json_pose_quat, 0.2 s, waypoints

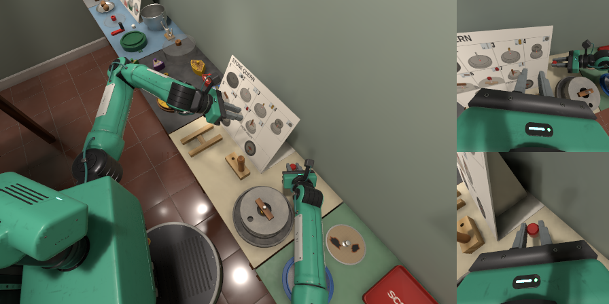R 710 136 77, 25 77 -58, 95 -31 0, 25. L 548 299 292, 78 -12 -61, -16 -99 0, 24. Base. Camera 393 -179 924, 10 48 -87, 94 -32 -7
{"right": {"position": [0.710, 0.136, 0.077], "rotation": [0.269, -0.720, -0.523, -0.369], "gripper": 0.025}, "left": {"position": [0.548, 0.299, 0.292], "rotation": [0.035, 0.896, -0.070, 0.437], "gripper": 0.024}, "base": [0.000, 0.000, 0.000]}

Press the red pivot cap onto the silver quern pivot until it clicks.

{"right": {"position": [0.667, 0.114, 0.102], "rotation": [0.258, -0.735, -0.502, -0.376], "gripper": 0.013}}
